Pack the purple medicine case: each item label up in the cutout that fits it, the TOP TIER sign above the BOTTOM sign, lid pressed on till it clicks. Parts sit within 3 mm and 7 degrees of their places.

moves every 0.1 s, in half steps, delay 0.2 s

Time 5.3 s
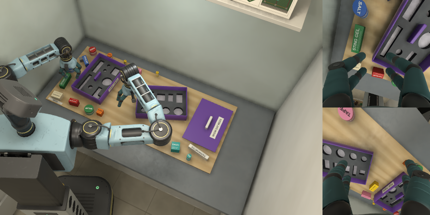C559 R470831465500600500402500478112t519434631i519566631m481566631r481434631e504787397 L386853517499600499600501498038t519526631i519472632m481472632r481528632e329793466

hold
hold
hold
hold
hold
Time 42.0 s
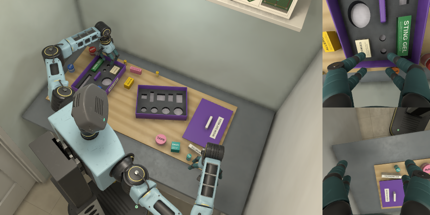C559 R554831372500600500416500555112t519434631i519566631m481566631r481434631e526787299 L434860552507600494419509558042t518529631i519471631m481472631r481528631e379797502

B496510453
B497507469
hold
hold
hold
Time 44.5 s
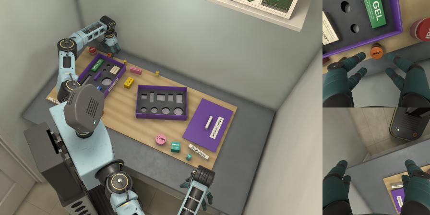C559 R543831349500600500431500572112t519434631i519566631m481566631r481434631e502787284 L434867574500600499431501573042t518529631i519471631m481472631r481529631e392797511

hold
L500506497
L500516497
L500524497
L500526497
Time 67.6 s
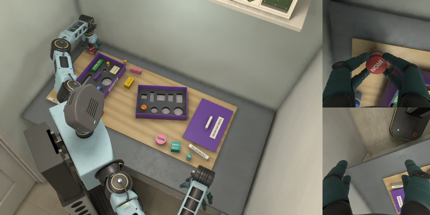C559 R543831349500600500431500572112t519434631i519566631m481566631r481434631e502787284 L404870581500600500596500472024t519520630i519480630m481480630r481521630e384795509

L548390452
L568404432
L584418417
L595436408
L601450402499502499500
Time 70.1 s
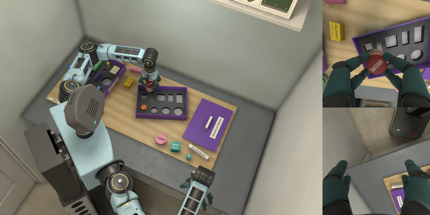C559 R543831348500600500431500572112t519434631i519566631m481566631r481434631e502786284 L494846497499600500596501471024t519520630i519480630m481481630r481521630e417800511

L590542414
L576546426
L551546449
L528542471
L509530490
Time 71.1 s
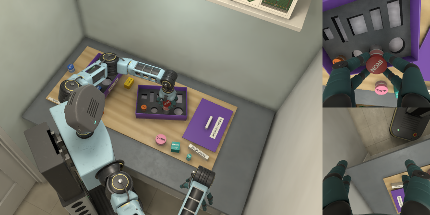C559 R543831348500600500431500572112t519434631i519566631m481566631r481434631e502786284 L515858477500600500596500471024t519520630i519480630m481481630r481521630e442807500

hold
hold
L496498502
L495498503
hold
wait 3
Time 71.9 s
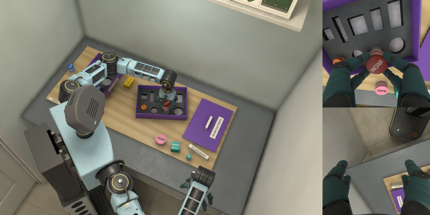C559 R543831348500600500431500572112t519434631i519566631m481566631r481434631e502786284 L515858477500600500596500471024t519520630i519480630m481481630r481521630e441807501

L497512503500502500500
L497526503i501511497m501510497r501489497
L497542503i501511496m501510496r501489496
L497548503i501512496m501510496r501489496
L496544502i501512496m501510496r501489496
L497536500i501511497m501510497r501489497
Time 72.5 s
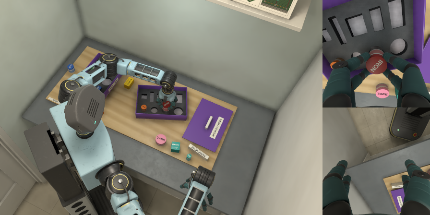C559 R543831348500600500431500572112t519434631i519566631m481566631r481434631e502786284 L515861478500600500595500470024t519520630i519480630m481481630r481521630e441808500

L497530500i501511497m501510497r501489497
L497526500i501511497m501510497r501489497
L497524500i501512496m501510497r501489497
L497520500i501512496m501510497r501489497
L497514500i501512496m501510497r501489497
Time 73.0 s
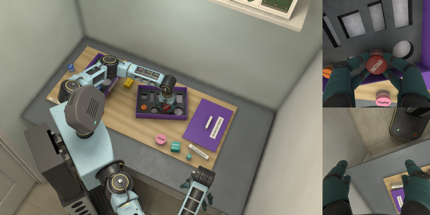C559 R543831348500600500431500572112t519434631i519566631m481566631r481434631e502786284 L515870478500600500595500470024t519520630i519480631m481481630r481521630e441811499

Li501511496m501511497r501489497
Li501511496m501511497r501489497
Li501511497m501511497r501489497
Li501511496m501510496r501489496
Li501511496m501510496r501489496
Lt499496499i501509497m501508498r501491497
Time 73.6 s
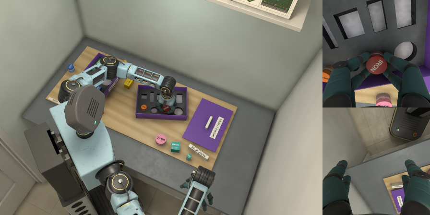C559 R543831348500600500431500572112t519434631i519566631m481566631r481434631e502786284 L515872478500600500595500470024t519520630i519480630m481481630r481521630e441812499

Lt500499499i500503499m500503499r500497499
Lt500501500i500499500m500499500r500501500
Lt500503500i500497500m500497500r500503500
Lt500504500i500496500m500496500r500504500
Lt500503500
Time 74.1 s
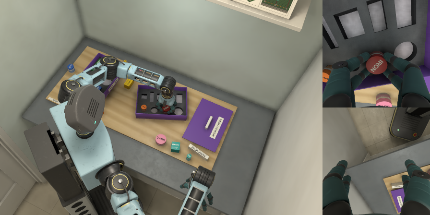C559 R543831348500600500431500572112t519434631i519566631m481566631r481434631e502786284 L515872478500600500595500470026t519522630i519479631m481479630r481522630e441812499

hold
Li500497500m500497500
R496496502 L497496500t500501501r500501501
R495488509 L497484500
R491480519500498500500 L500468497501496501500t500501501
R483476549500496500500 L506446481502480504500t500501500
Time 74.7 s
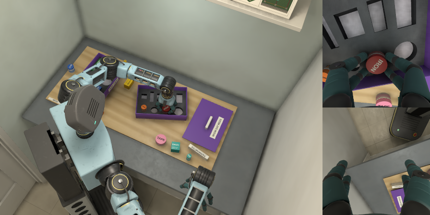C559 R543831348500600500431500572112t519434631i519566631m481566631r481434631e502786284 L514872478500600500595500470035t519526631i519474631m481474630r481526631e441812499

R472480580500494500500 L515430459502460510500m500499501
R464492610500492500500 L523432438501440517500
R460506623500490500500 L528444426501428520500r500499500
R459524624500490500500 L523470435500436518500t500496499i500505499m500505499r500494499
R460536614503490500500 L516488452501452514500t500497500i500502501m500503500r500498500
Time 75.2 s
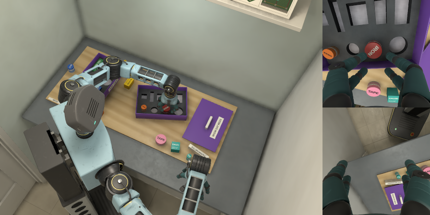C559 R539828361500600499428500570112t519434631i519566631m481566631r481434631e510788290 L517861472494600500599506491037t519527631i519474631m481473631r481527631e446809497

R467540588 L507500471500472508500t500497500i500504500m500506499r500495499
R474538560503496500500 Lt500501500i500499500m500500501r500501500
R485526532 Lt500501500i500499500m500499500
hold
R496506504
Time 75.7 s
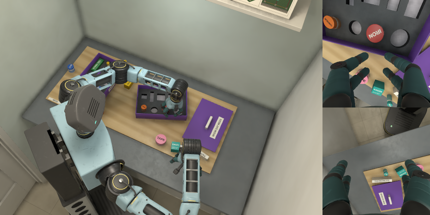C559 R533834379500600500425500566112t519434631i519566631m481566631r481434631e522792304 L520859464487599498598514517031t519524631i519476631m481477631r481523631e454808490

hold
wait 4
R497498500
R496496502
hold
hold
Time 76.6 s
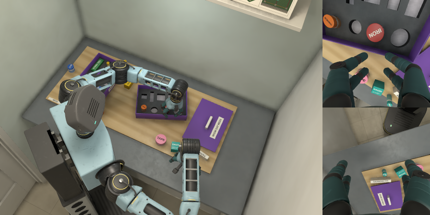C559 R533836380500600500425500566112t519434631i519566631m481566631r481434631e523793305 L520859464487599498598514517033t519525631i519476631m481476631r481524631e455809489

hold
hold
B501496500
B504486500
B509473500
R504502493 B514460500
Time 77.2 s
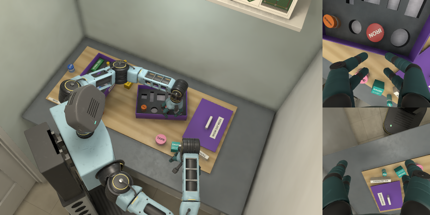C559 R533835380500600500425500566112t519434631i519566631m481566631r481434631e523793305 L520859463487599498598513517033t519525631i519476631m481476631r481524631e455809489

B517450499
B518446499
B517448499
B514455500
B511466500
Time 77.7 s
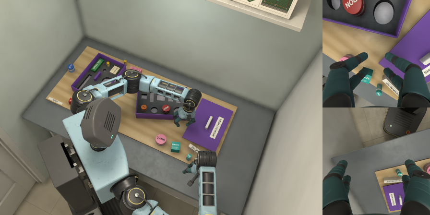C559 R550836365500600500425500566112t519434631i519566631m481566631r481434631e540793290 L537859448486599498598514517033t519525631i519476631m481476631r481524631e472808474

B507479500
hold
hold
hold
hold
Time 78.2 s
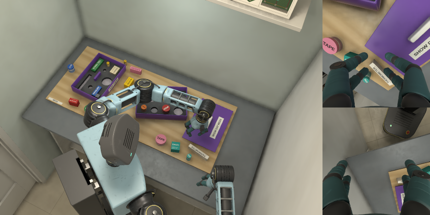C559 R562836353500600501425499566112t519434631i519566631m481566631r481434631e552793279 L550859437486599499598514517033t519525631i519476631m481476631r481524631e484809463

hold
hold
hold
hold
hold
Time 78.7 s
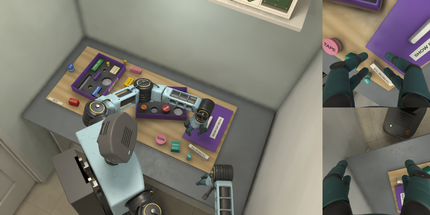C559 R562836354500600500425500566112t519434631i519566631m481566631r481434631e552793279 L549859437486599498598514517033t519525631i519476631m481476631r481524631e484809463

hold
hold
L501494493499494501500
L503492484499484504500
L511494467498464509500
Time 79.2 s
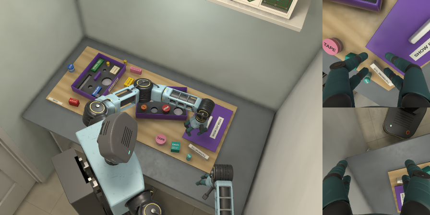C559 R562835354500600500425500566112t519434631i519566631m481566631r481434631e552793279 L549859437487599498598514517033t519525631i519476631m481476631r481524631e484809463

L517502448495444514500
L524514431493428517500
L528526420488418519500
L526540419487418518500
L525550426487422515500
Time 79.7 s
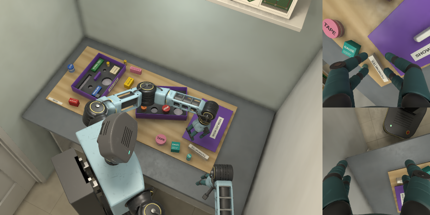C559 R562835354500600500425500566112t519434631i519566631m481566631r481434631e552793279 L551859432482598494592519536033t519525631i519476631m481476631r481524631e488809457

L517550448489444509500
L508544467493466505500
L502528486496484502500
hold
L497506500
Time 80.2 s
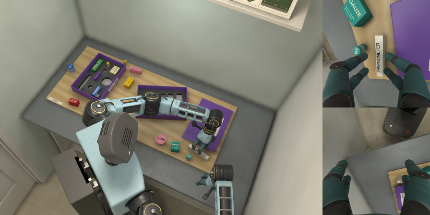C559 R562835354500600500425500566112t519434631i519566631m481566631r481434631e552793279 L556868417479595476560532573033t519525631i519476631m481476631r481524631e493813448

hold
L497500500
hold
L497500500
L497508500501500499500
L496516502
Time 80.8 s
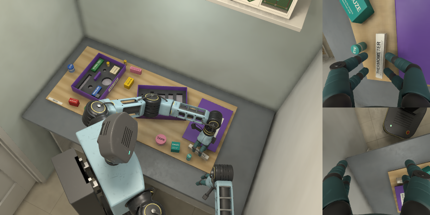C559 R562835354500600500425500566112t519434631i519566631m481566631r481434631e552793279 L557870416480594474558533574033t519525631i519476631m481476631r481524631e493814447

L496524502
L496528502
L497524500
L497518500
L497510500
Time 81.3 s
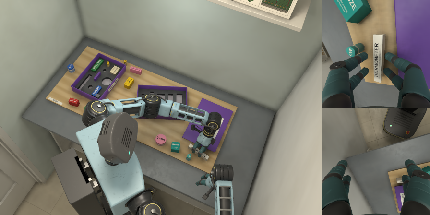C559 R562835354500600500425500566112t519434631i519566631m481566631r481434631e552793279 L556874417480595475558532575033t519525631i519476631m481476631r481524631e492815446

hold
hold
L497500500t500495500i500505500m500505500r500495500
Lt500490500i500510500r500491500
Lt500493500i500504500r500496500
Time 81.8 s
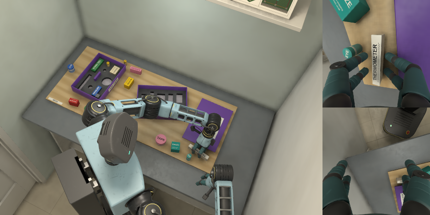C559 R562835354500600500425500566112t519434631i519566631m481566631r481434631e552793279 L556876417480595475558532575033t519525631i519476631m481476631r481524631e492816446

Lt500496500i500504500m500505500r500496500
Lt500497500i500503500m500505500r500496500
Lt500498500
Lt500497499i500504499m500503499r500496499
Lt500495498i500509497m500508497r500492497
L496496502t500492497i500513495m500512495r500488495
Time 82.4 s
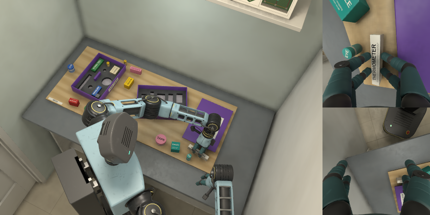C559 R562835354500600500425500566112t519434631i519566631m481566631r481434631e552793279 L557876416480595475558532575018t519516631i519482631m481483631r481517631e492816446

L493484502
L488470505
L466454520501508499500i500511496m500510496r500490496
L440444540501514499500
L411442558500522500500
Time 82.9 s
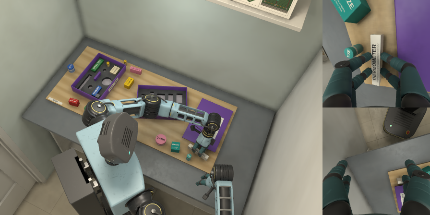C559 R562835354500600500425500566112t519434631i519566631m481566631r481434631e552793279 L556874417480595475558532575015t519515631i519484631m481484630r481516630e492816447

L392446570500526500500
L381452576500530500500e415490598
L379458579500532500500e411470597
L374464581500532503500e405460592
L373468580500532503500e397460583
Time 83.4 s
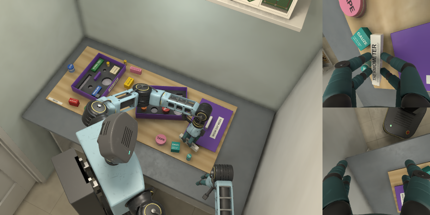C559 R562835354500600500425500566112t519434631i519566631m481566631r481434631e552793279 L541864427479595478568530567015t519515631i519484631m481484630r481516630e480815463

L372472581500532503500
L372474581500532503500
L373474583500532503500
L372476581500532503500
L372478581499532501500
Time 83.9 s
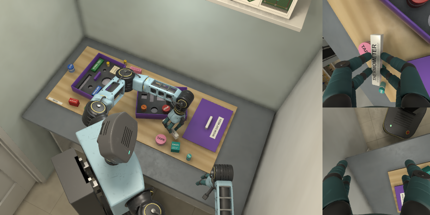C559 R562835354500600500425500566112t519434631i519566631m481566631r481434631e552793279 L517858443475596484581529551015t519515631i519484631m481484630r481516630e460809480

L372480581499534501500
L372482581499534501500
L372482581501534501500
L372484581501532501500
L373484583501532501500
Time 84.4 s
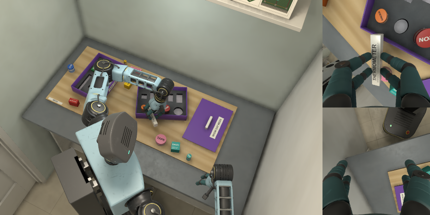C559 R561835354500600500425500566112t519434631i519566631m481566631r481434631e552793279 L493854459473596489590529533015t519515631i519484631m481484630r481516630e435802486

L373486583501532501500
L372486581501532501500
L372488581500532500500
L372488581500532500500
L372490581500532500500
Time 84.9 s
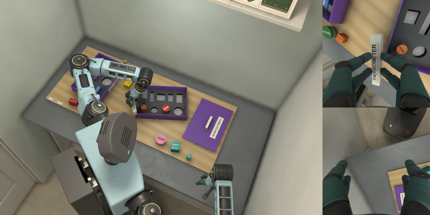C559 R561835354500600500425500566112t519434631i519566631m481566631r481434631e552793279 L469851475471596496595529513015t519515631i519484631m481484630r481516630e409790482

L373492580501532501500
L374492581501534501500
L373494580501534501500m500509497r500489496e441452428
L373496580501534501500e446460431
L372498581501532499500e454470435
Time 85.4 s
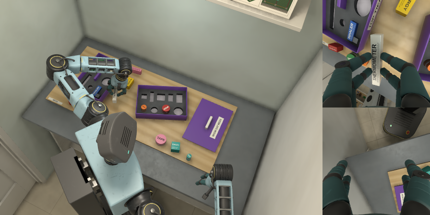C559 R561835354500600500425500566112t519434631i519566631m481566631r481434631e552793279 L447850490472596501596528495015t519515631i519484631m481484630r481516630e390776469

L373502580501532499500
L373506580501532499500
L373512580501532501500
L374518578501532501500
L387528570501530501500e491504486
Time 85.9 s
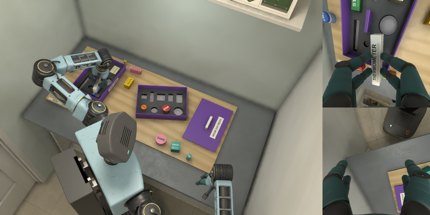C559 R561835354500600500425500566112t519434631i519566631m481566631r481434631e552793279 L421850508474596507592527472015t519515631i519484631m481484630r481516630e381770457

L404538559503524500500e494514498
L434542541503518500500
L464542522
L486530509
L496518502
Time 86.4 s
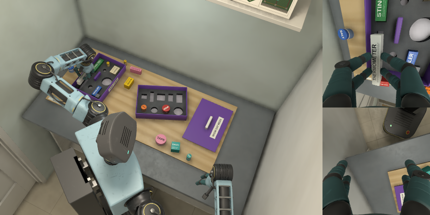C559 R561835354500600500425500566112t519434631i519566631m481566631r481434631e552793279 L400856521475596512586527456015t519515631i519484631m481484630r481516630e379770454

L499506499500500500500
hold
hold
hold
hold
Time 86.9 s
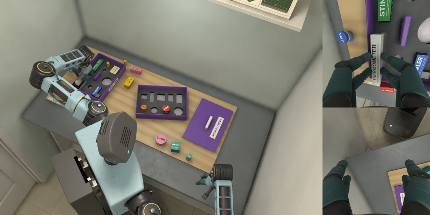C559 R561835354500600500425500566112t519434631i519566631m481566631r481434631e552793279 L398860522476596513585528454015t519515631i519484631m481484630r481516630e380771455

hold
L501498496
L502498494
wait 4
L499512499
L497526500501502501500
